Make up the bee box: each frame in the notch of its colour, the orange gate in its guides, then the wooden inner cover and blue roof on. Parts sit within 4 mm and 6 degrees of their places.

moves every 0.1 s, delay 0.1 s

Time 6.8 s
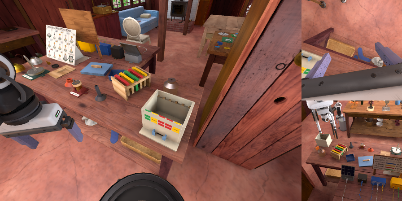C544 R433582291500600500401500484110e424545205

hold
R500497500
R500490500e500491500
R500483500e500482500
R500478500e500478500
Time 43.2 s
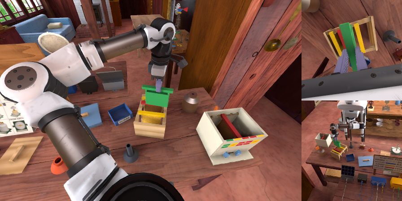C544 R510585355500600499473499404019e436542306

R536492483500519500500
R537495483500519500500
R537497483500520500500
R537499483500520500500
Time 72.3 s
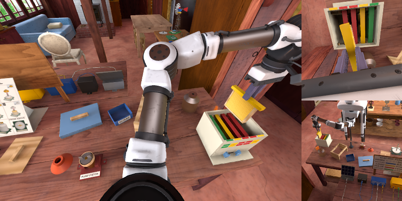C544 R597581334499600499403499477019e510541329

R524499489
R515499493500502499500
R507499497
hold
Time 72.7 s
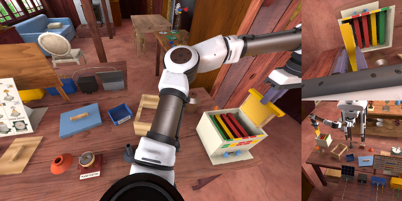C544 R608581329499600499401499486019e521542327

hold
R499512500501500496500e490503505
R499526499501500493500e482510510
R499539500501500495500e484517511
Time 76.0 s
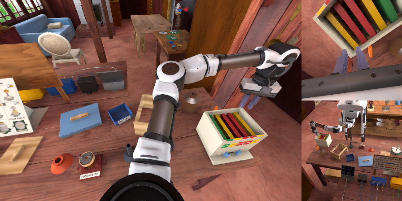C544 R605600343503600492408506538022e516556334

R494502528499534503540e513502497
R494504528499533503540e516504497
R494508527499533503537e516506497
R493513526500533504500e515506497
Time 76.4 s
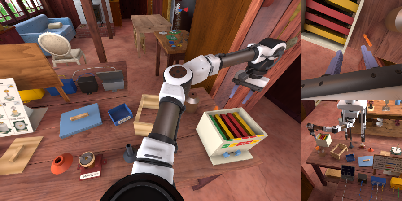C544 R603601355495599490437505578053e522559333

R494517523500533504500e514507497
R496520520501533504500e511507497
R496524516501534504500
R497526513501534503500
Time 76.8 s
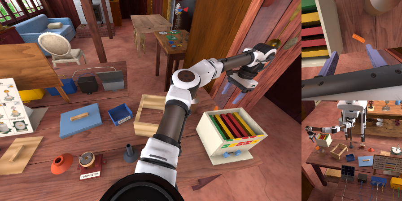C544 R601609365485599495482503598069e528562331

R498527510501533503500
R498528508502532503500
R499528505502529503500e497509503
R500522503502519502500e497506502
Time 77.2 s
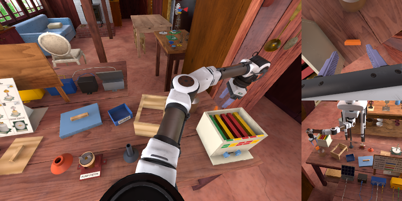C544 R600621369480598505530501595069e528567332

R500515501501509501500e497504501
R500507501500503500500
hold
R500500500
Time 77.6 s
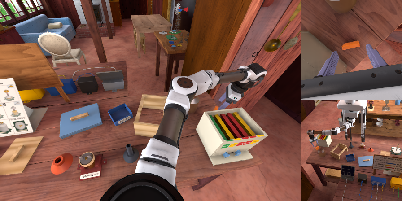C544 R600627369480598508543501590069e528569333

hold
R500501500
R500509500
R500519500
R500524500
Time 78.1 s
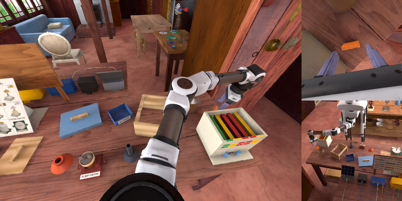C544 R600630369480598508542501591069e528570333

R500523500
R500518500
R500513500
R500506500
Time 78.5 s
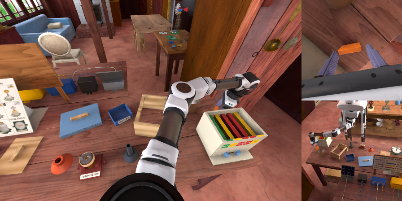C544 R600639369480598508542501591069e528575333

hold
hold
R500500500500501500494
hold
hold
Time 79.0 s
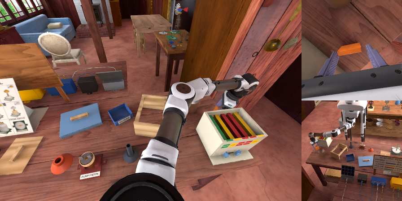C544 R600640369480598508543501590069e528576333

R500500500500500500494
hold
R500500500500500500494
hold
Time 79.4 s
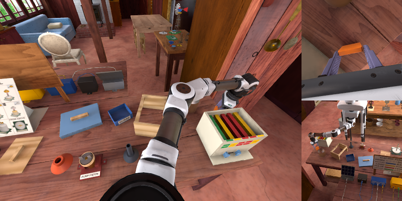C544 R600640369480598508543501590057e528576333

R500500500500500500494
hold
R500500500500500500494
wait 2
R500481500e499487499
R500461500e501478499
R500448500e499474497
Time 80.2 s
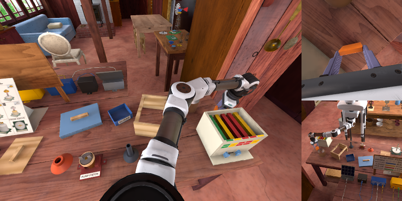C544 R600636369480598508543501590052e527574333

R500445499e502472496
R500444499e504472494
R500444497e504474493
R499451486500504500500e498475495
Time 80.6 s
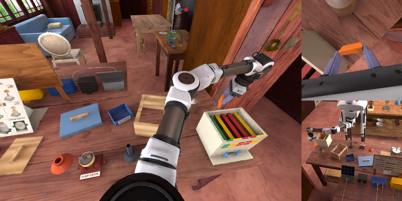C544 R600614369480598508543501590052e528562331

R499459474500509500500
R498472463500513500500
R498482455500516500500
R497491451500518501500e484491502
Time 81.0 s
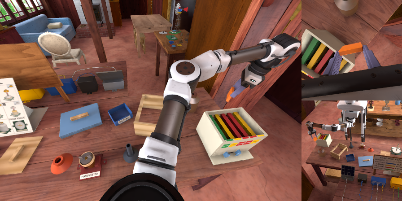C544 R599595359482598511554500584052e524553330

R498496450499518501500e487492501
R498499450499518500500e491495501
R498500449499518500500e494498501
R498501449499518500500e498499500
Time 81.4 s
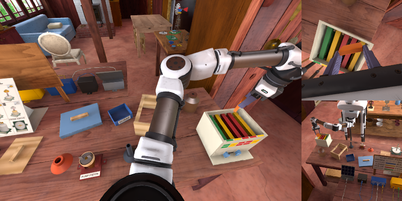C544 R598592338485598516574500567052e518550331

R498502449499518500500e502498499
R498505449499518501500e504500499
R499508450499518500500e507502499
R499516452499518500500e509506500
